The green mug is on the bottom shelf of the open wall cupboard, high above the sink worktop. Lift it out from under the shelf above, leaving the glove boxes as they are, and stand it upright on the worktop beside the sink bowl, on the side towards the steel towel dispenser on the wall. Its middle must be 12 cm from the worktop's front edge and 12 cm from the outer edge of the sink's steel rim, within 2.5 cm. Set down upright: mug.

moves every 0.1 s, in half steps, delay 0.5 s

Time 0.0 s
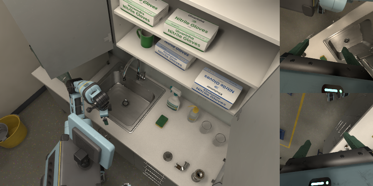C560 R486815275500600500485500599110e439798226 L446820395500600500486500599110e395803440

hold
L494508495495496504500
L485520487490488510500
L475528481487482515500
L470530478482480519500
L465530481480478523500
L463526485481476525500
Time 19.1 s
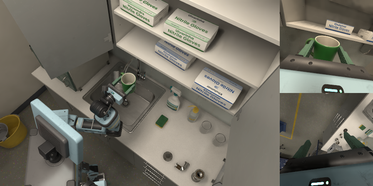C560 R468761272518598502485500599110e419754223 L486753413564501577577499436077e460831374

L528604471501506502500e457594503
L528602468500506500500e450590498
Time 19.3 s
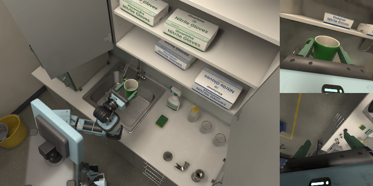C560 R468761272518598502485500599110e419754223 L489763409565501576576500435077e458842373

L527602466500504500500e444584500
L525604468500504500500e441580503
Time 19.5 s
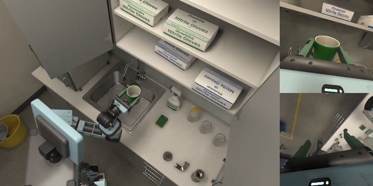C560 R468761272518598503485500599110e419754223 L493775406566501575575499434077e456853375

L525604470500506500500e439574507
L523606472e438568508
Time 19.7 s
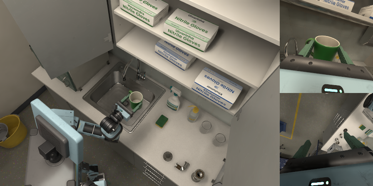C560 R468761272518598502485500599110e419754223 L496786403567501574574500433077e451864376

L522604470500504500500e439558510
L521604471500504500500e437552511
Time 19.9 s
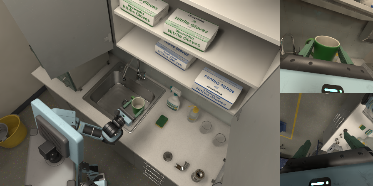C560 R468761272518598503485500599110e419754223 L499798399569501572572499431077e445873376

L519606472500506500500e439546512
L518606474e443540514
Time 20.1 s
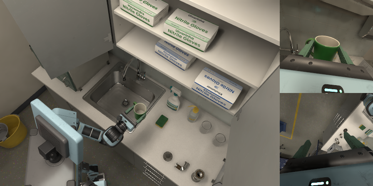C560 R468761272518598503485500599110e419754223 L501809396570501571571500430077e438881376

L516610475501504502500e443536509
L516608478e443532499
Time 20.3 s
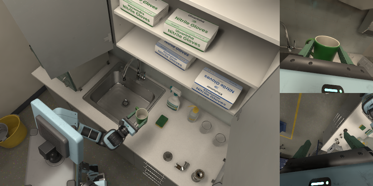C560 R468761272518598502485500599110e419754223 L504821393571501570570500429077e432888377

L514608479500502500500
L511608481500502500500
